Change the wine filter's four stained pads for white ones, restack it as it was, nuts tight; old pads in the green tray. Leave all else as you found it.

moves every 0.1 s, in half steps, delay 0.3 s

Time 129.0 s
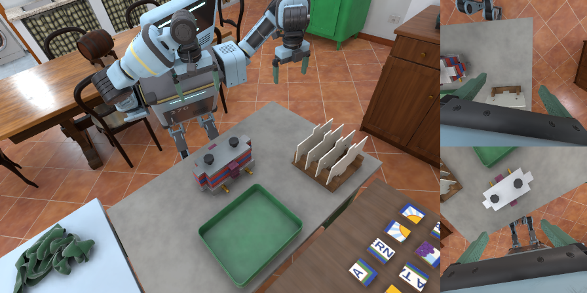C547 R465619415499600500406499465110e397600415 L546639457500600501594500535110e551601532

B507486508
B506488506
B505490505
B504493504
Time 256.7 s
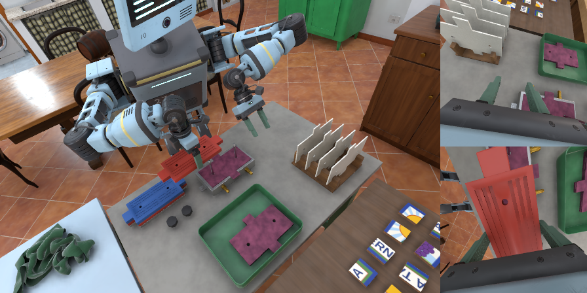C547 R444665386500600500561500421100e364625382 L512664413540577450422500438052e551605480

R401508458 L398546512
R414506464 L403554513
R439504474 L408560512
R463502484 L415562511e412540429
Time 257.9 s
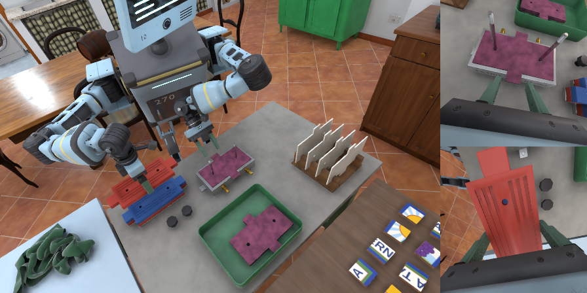C547 R408669370500600500561500421100e334629387 L466692414541576450422500437052e514619439

hold
hold
L500500500502502501477
hold
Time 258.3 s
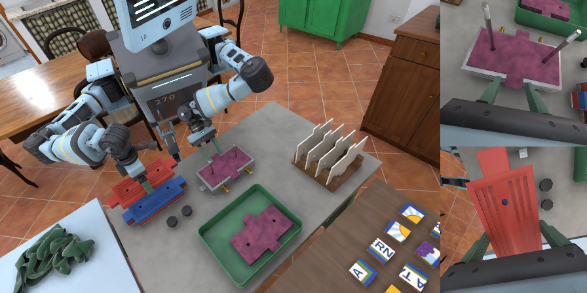C547 R408669370500600500561500421100e334629387 L467694412541576450422500438052e515620440

L500500500500500500500
hold
L500492500
L500478500
L500460500500500500490
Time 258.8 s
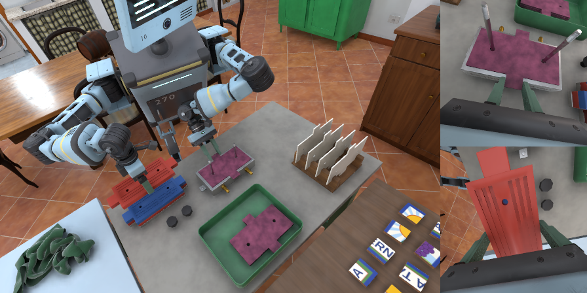C547 R408669370500600500561500421100e334629387 L467694412540577450422500438035e515620440

L500442500
L500432500
L500428500498500499500
L500428500
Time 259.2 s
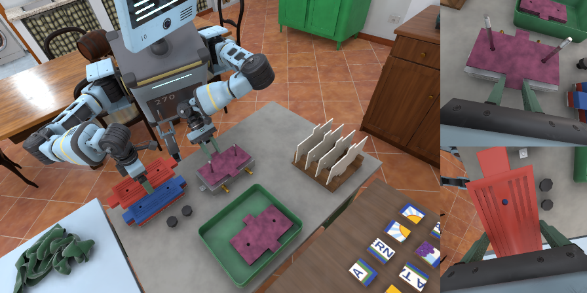C547 R408669370500600500561500421100e334629387 L467688412540577450422500438035e516615441

L501428498
L507436485
L514450462e515470518
L527472434e517486515
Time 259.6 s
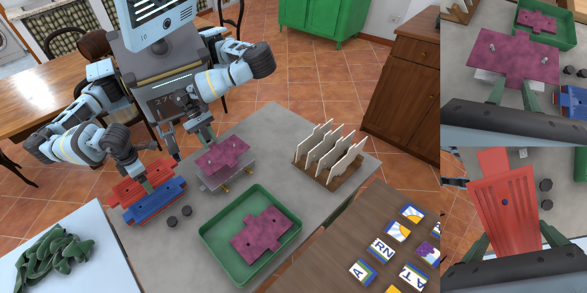C547 R408669370500600500561500421100e334629387 L467672412540577450421500438035e519606445

L536496407e516506508
L543514392e512520500
L546518387498500499500
L545518389
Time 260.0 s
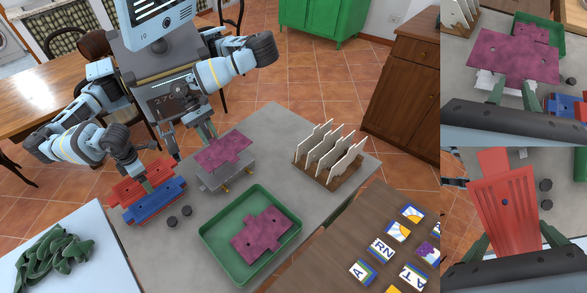C547 R408669370500600500561500421100e334628387 L471663402540577450422500438035e522603448

L543518388
L544518386
L545518385e473528476
L542516394498500499500e465526476
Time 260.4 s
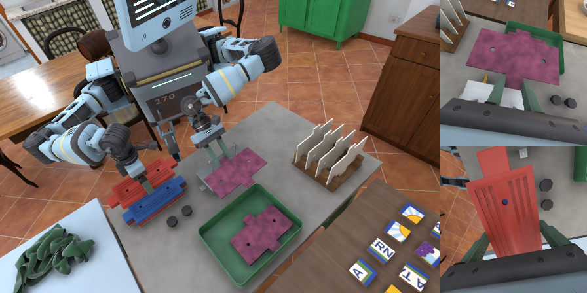C547 R408669370500600500561500421100e334628387 L482667378540577451422501438035e522609446

L538514404e462532474
L528514424e464530478
L517508449496500500500e471518482
L510504473
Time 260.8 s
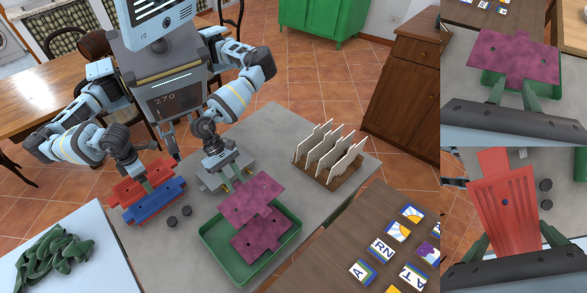C547 R408669370500600500561500421100e334629387 L492671355540577451422501437035e515615441

L504502490498500499500
hold
hold
hold
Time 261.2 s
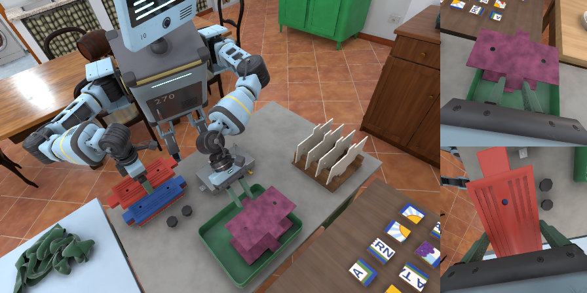C547 R408669370500600500561500421100e334628387 L496672345540577450422500437035e511618438

L500512500502500501500
L500526500503500502500
L498548499504500505500
L498564499504500505500
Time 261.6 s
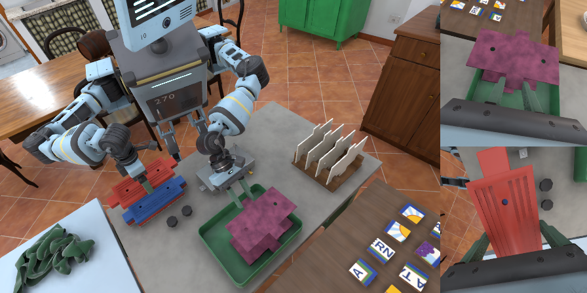C547 R408669370500600500561500421100e334628387 L496673345540577450422500437035e511618438

L499572502506500506500
L499572502506500506500
L497562501504500505500
L500546500505500503500
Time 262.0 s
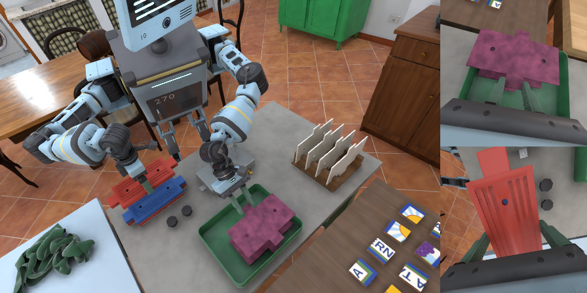C547 R408669370500600500561500421100e334628387 L496686345537580454422500437035e510626437

L500530500
L500516500
L499506502
L500502500500502500517
